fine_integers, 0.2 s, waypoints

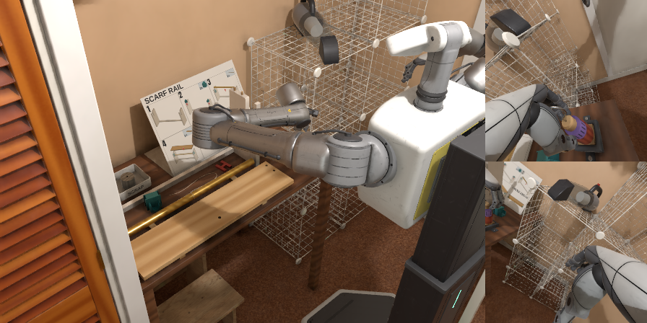R 356 -510 241, 0 0 -100, 100 0 0, 104, tips 9 -10 133, 25 112 135, 7 113 135, -11 113 131. L 533 -91 120, -1 1 -100, -47 88 2, 37, tips 14 -24 134, 24 -77 136, 7 -78 136, -11 -78 132. Base. Camera -406 933 1107, 61 -49 -63, -63 -77 -1
35574,-50971,24111,-22200,-22184,19,10370,876,-998,13307,2490,11226,13492,653,11268,13534,-1139,11309,13135,53349,-9122,12003,7639,-30394,-243,3727,1421,-2403,13403,2433,-7749,13570,656,-7751,13555,-1135,-7760,13174,0,0,0

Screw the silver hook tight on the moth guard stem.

35532,-51148,24005,-22191,-22183,-1,10370,877,-993,13309,2491,11221,13493,655,11266,13535,-1140,11305,13136,53320,-9481,12116,14791,-27691,-102,3717,1389,-2417,13401,2425,-7694,13565,655,-7740,13554,-1135,-7695,13170,-8,-9,1
